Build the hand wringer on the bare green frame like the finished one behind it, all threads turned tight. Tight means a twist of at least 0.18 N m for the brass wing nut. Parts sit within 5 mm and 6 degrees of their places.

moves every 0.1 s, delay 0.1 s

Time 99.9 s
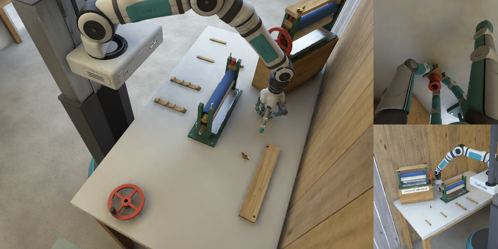C554 R588725434500600500422500563027t500476646i605466636m510518646r489518645l395466636e513594438

Ri496501503r508482489
hold
R498497500
R497488500t500525485m492479488r507482490
R494476500500501500500
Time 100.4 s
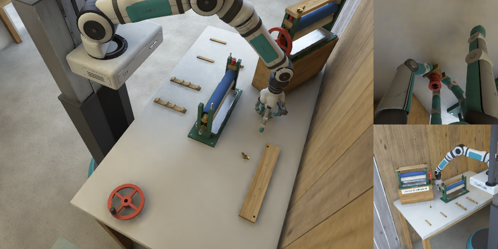C554 R588725435500600500422500563027t500476646i600467640m510517646r489517645l400467640e512592438

R484465501499508500500
R473458503498516501500m493479488r506481490
R465455504497520501500
R461455504497521501500m494478488
R458456502497522501500
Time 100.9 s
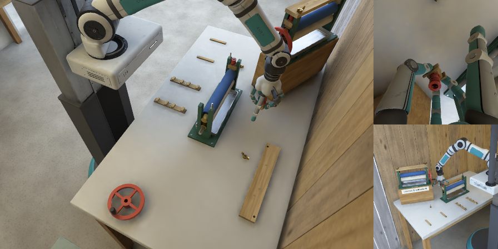C554 R576705436499600497438502579027t500476646i600467640m510517646r489517645l400467640e501569440

R456457500497522501500
R454461496496523501500m494478488r505481490
R451465492496524501500
R449471487496525501500
R448475484496525501500m495478488r504481490
